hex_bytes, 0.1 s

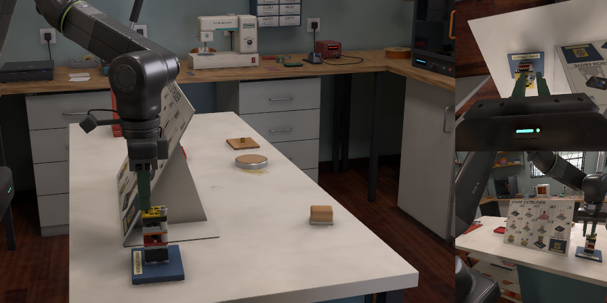R -154 392 995, 0 100 0, -18 0 98, 21. Base. Camera 519, 0 29 96, 100 2 0

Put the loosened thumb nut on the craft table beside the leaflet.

8008008007FE800AD2CEC800800800
